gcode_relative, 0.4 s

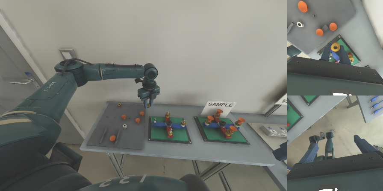R 331 -279 258, 0 0 -100, 0 -100 0, 110. L 490 183 124, 0 1 -100, 84 -54 0, 25. Base. Camera 108 36 508, 72 33 -61, 42 -91 0

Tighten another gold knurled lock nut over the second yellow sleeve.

T2 G91 G1 X-42.2 Y-97.6 Z-1.3 A-0.2 B0.0 C20.4 S0.0
